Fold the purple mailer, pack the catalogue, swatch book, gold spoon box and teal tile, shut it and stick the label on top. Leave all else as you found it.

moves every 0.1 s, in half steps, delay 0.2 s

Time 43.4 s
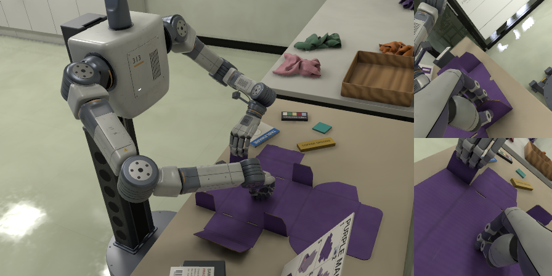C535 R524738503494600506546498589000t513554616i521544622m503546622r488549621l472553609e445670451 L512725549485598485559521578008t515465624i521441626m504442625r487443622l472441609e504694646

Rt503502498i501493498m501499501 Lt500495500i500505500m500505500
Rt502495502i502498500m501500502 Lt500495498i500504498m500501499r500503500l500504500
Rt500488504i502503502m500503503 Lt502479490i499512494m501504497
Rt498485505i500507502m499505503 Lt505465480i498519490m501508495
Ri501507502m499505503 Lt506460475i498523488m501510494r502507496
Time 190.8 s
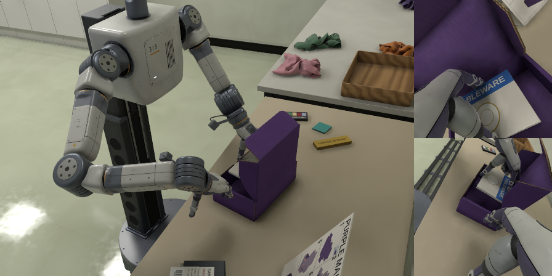C535 R486706465484598508566505575096t515488623i521606624m505606625r487607622l472603603e403671460 L525716514502600498423503564096t514513623i524397625m506397625r490457556l478458551e508704606

L500570500
L498566501e490510518
L498552501e494506513
L500534500e496504509
L500516500
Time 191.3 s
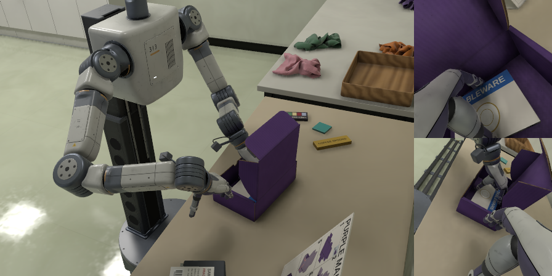C535 R486706465484598508566505575096t515488623i521606624m505606625r487607622l472603603e403671460 L525735514502600498423503564096t514513623i524397625m506397625r490457556l478458551e505707611

L501506502t500486504i500508502m500506501
L501504502502498499500t500495502i500503501m500502501
Lt500499500i500499500m500499500
hold
L499504503501500502500t500498501
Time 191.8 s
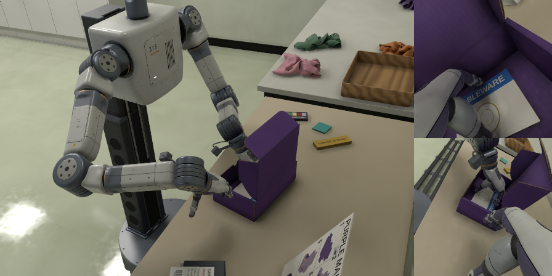C535 R486706465484598508566505575096t515488623i521606624m505606625r487607622l472603603e403671460 L525737513503600498423504564096t514514622i524397625m507397626r490457556l478458551e504708612

Lt500498501
hold
L500504500
hold
L500484500t500497501
L501442502
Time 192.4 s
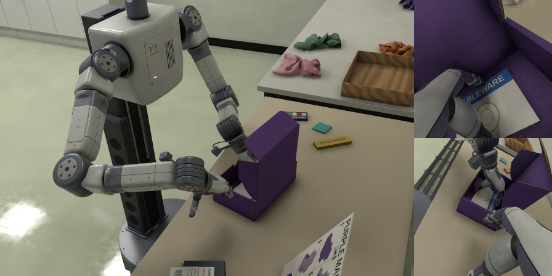C535 R486706465484598508566505575096t515488623i521606624m505606625r487607622l472603603e403671460 L525737514502600498423503564096t514515622i524396625m506395625r490457556l478458551e504708612

L502402499t501497501
L500388500t501499500i500498499m500499500r500502503l500501503
L495404515500504500500t501490501i500504500m500510500r500503510l501503509e526482481
L490436544500514500500t500492501i500503500e531490523
L493462575502522499500t500492501m500504500e539494565
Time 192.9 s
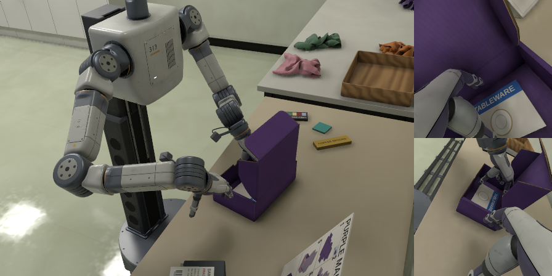C535 R486706465484598508566505575096t515488623i521606624m505606625r487607622l472603603e403671460 L525721514502600498423503563096t515511623i524397625m506396625r490457557l478459551e507705608

L502476596501524502500m500502500e537496592
L514482605501524502500i500496498
L524488605500524500500i500494498m500499500
L532492606500524500500t500494501m500501500l500500499
L538494604501522502500t500499500l500499500
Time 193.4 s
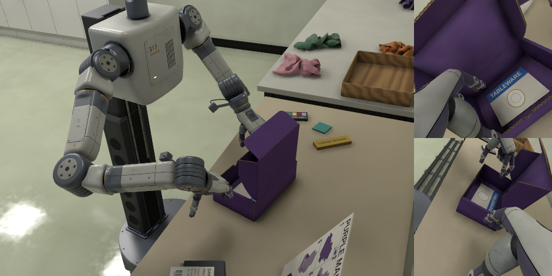C535 R486706466484598508566504575096t515488623i521606624m505606625r487607622l472603603e403671460 L525709533502600498435503576083t515502624i523405627m506404626r490460566l479461560e515703624

L541496602501524502500i501497499
L545498600500524500500
L548500598500524500500
L551502598501522502500t500501500i500496498
L551506595501522502500i500496498
